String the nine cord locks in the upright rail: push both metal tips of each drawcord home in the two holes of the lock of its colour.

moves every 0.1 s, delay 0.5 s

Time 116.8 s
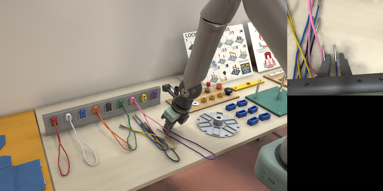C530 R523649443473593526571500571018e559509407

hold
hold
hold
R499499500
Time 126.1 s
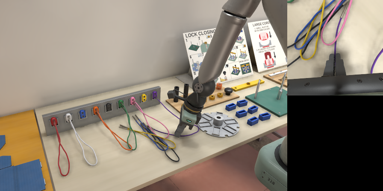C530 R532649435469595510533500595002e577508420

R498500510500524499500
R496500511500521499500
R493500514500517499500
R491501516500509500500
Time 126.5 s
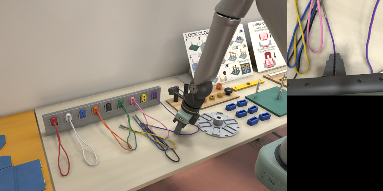C530 R531649439475595519562500579002e568507412

R490500514500502500500
R495500509
R498500502500500500500
hold
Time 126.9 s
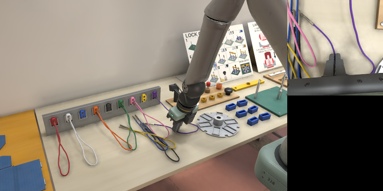C530 R530649444484596525584500554002e558509403

hold
hold
hold
hold
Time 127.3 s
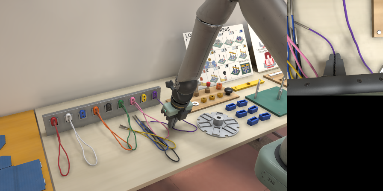C530 R527649448485596525587500549002e556510403

hold
hold
hold
hold
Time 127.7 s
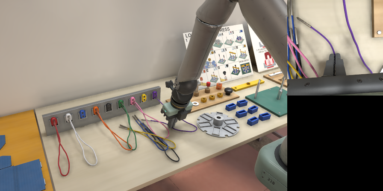C530 R527649448485596525587500549002e556510403

hold
hold
hold
hold
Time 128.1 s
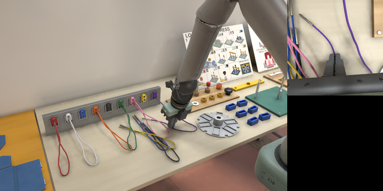C530 R527649448485596525587500549002e556510403

hold
hold
hold
R500500500500500500511
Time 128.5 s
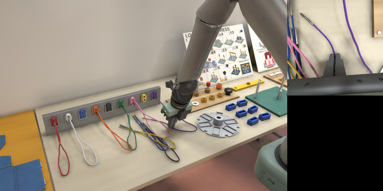C530 R527649448485596525587500549002e556510403

hold
hold
R501495499
R501486497
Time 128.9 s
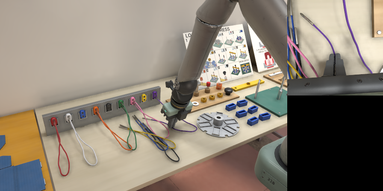C530 R527649448485596525587500549002e556510403

R499475497
R494466500500499500500
R492470502501494501500
R491482504503488502500
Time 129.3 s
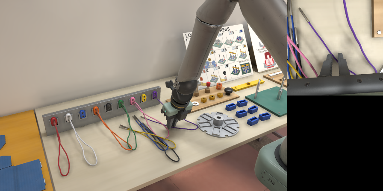C530 R527648448485596525587500549013e557509403

R492491505504485502500
R491493505504483502500
R491493505503483503500
R490494506503484504500
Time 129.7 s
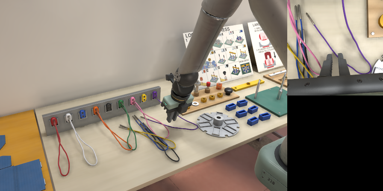C530 R525636448484595525585501553013e561503394

R490495506503484504500
R490496507503483504500
R490497507502483504500
R490497507502483504500
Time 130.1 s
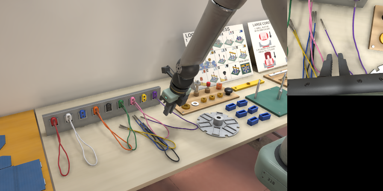C530 R521632450474593525570500572013e569500401

R490497507502483504500
R490498507501484505500
R491499506501486504500
R494499504501489503500
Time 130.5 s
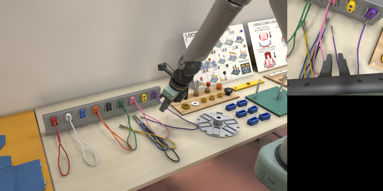C530 R517631453463590521549500587013e579501412

R494500503500494502500
R495500505
R496500503
hold
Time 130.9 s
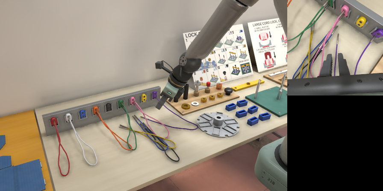C530 R513629456453587513527500596013e589506424

hold
R497501504500503500505
R493501509500507500500
R489503513500511500500
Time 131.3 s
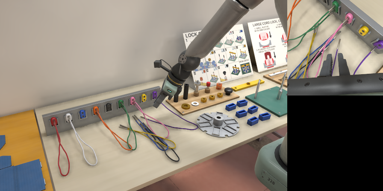C530 R510629457451587511522500598013e591508428

R487506515500514500500
R489511514500515500500
R493517510500514500500
R497525505501511500500
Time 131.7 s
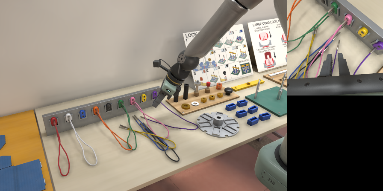C530 R509629459452587512525500597018e588508427

R499531502501507500500
R500528501
R499519499500501500500
R495510492
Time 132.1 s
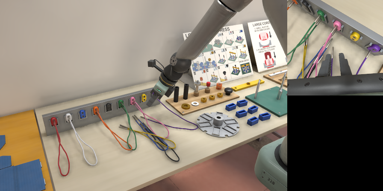C530 R504634465456587523547501589018e576510424

R492504486
R495504490
R498505497
R500505500
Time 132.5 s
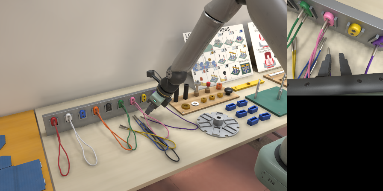C530 R504646466457587526552500585018e570517427

R500504500
hold
hold
R500501500500500500482
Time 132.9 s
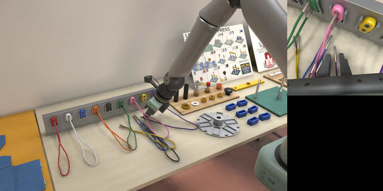C530 R502648462457587526552500585018e566518426

hold
hold
hold
R500500501
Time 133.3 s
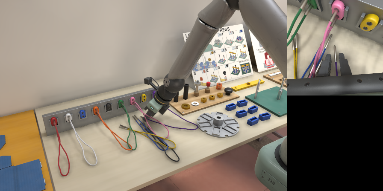C530 R502649462457587526552500585018e566519427

R500494501
R501485501500501500500
R502472501500506500500
R505463503500512500500
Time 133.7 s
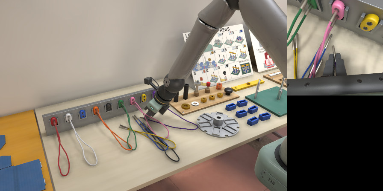C530 R502649462457586526552500585004e566519427

R511460507500517499500
R518461513500521499500
R528474520500524500500
R535491525500524500500
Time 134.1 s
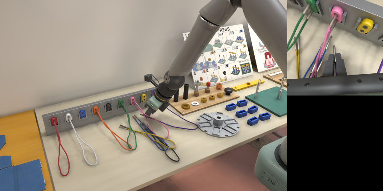C530 R502640462459586529558500582004e567514422

R527508523500518500500
R513516518500512500500
R502514514
R497508510
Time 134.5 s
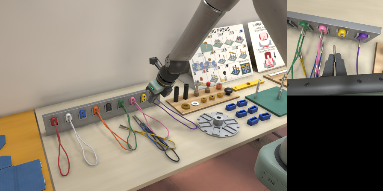C530 R512627469470587540581501559004e564504403

R497503507
R498501504
hold
hold
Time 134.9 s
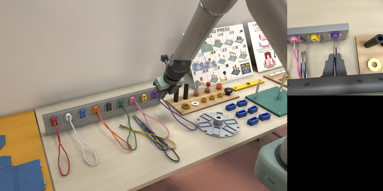C530 R517632476476587544589501546004e559508404

hold
hold
R498500504
R495500508
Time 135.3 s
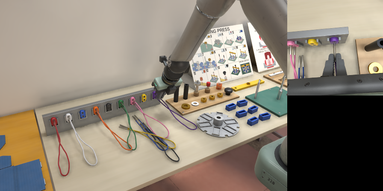C530 R516632478476587544589501547004e558509405

R495500509
R496500507
R496499507
R495499508501500500500
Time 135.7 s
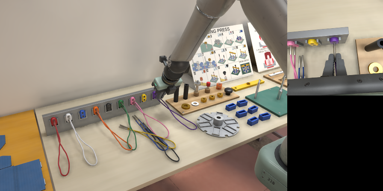C530 R516632479476587544588501547004e558509405

R495499508
R495499508
R496500507
hold
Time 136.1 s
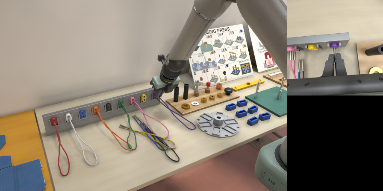C530 R514632482477587543589500546004e557511406

hold
hold
hold
hold
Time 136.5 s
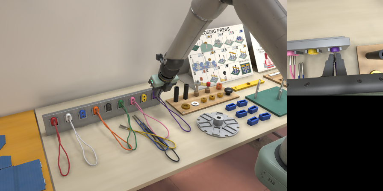C530 R513632484477587544589500546004e555512406

R499499501
R500499499
hold
hold
R500500499500500500510
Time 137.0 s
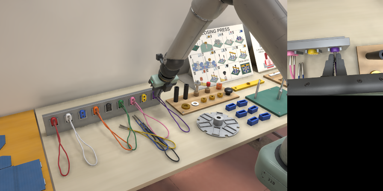C530 R513632484477587544589500546004e555512406

R500500499500500500508
R500499499
R499493498500499500500
R497486494500497500500
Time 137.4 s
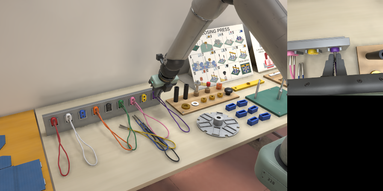C530 R513632484477587544589500546004e556512406

R489483483500490500500
R480483473500483500500
R473489466500480500500
R468497461500478500500
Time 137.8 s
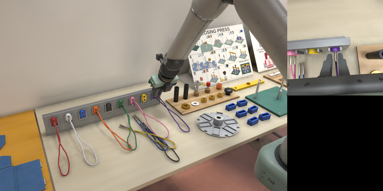C530 R513630483476587544588500547012e556511405

R466503459500477500500
R468507460500477500500
R473510466500481500500
R480510475500486500500
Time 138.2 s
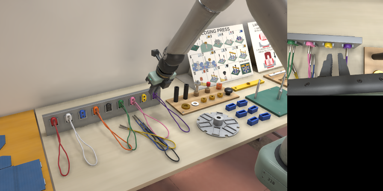C530 R505624472467587538576500565012e562506403

R487508484500492500500
R493505492
R497502496
hold
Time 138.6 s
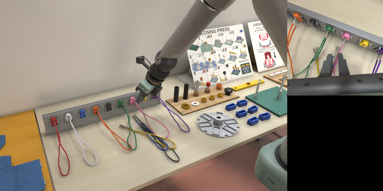C530 R492627455457587526551499586012e564506407

hold
hold
hold
hold
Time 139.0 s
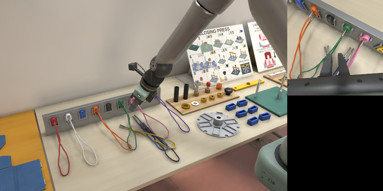C530 R488629451456587523545499589012e562508408

hold
R500508500
R500516500499500501500
R499524501498499502500
R497528500496499503500
R490526496490498506500
R483520493484497510500
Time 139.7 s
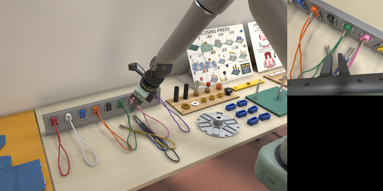C530 R488631451456587523545499589012e562508408

R478511492482497512500
R475504490482497512500
R479501490489498508500
R486501494496500503500
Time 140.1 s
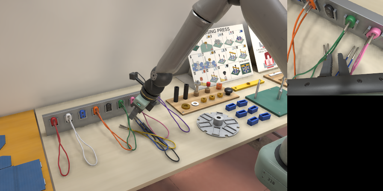C530 R485643449449585512542513590012e564518423

R492504494
R498507499
hold
R500502500
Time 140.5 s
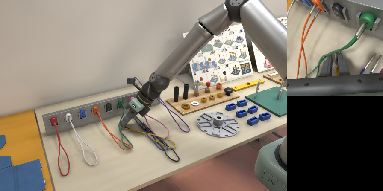C530 R476645446438578494537536586012e574533443

R501503502503500498500
R502504504507500496500
R503505504512500495500
R506505504514500494500
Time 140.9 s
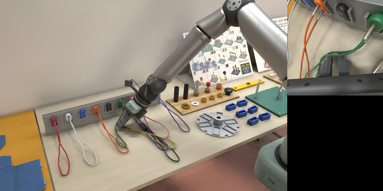C530 R475646445438578494537536586012e573535443

R509505502513500494500
R511505498512500494500e479486471
R510503497510500495500e484488475
R509501496508500496500
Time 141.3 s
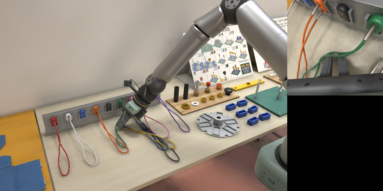C530 R475647446441581502538525589012e567530437

R505500496505500498500
R501500497503500498500
R500501499
R500501499
